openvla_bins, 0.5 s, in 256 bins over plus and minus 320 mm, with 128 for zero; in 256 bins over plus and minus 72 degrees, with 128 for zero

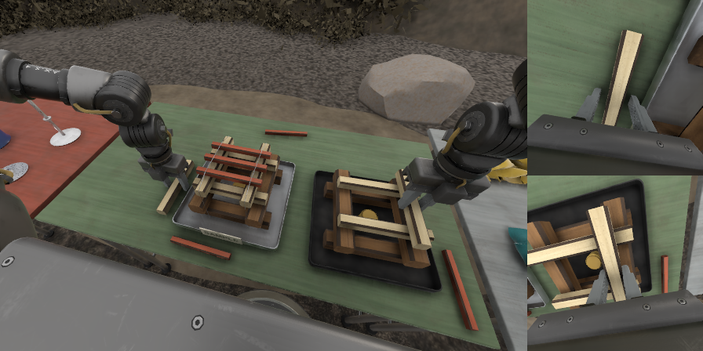R 331 64 448, 0 61 79, 98 16 -12, 25. L -266 27 615, 0 61 79, 98 17 -13, 50. Base. Camera 522, 0 -61 -79

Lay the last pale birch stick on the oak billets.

128 128 128 128 128 128 93 128 128 128 128 128 128 33 128 128 128
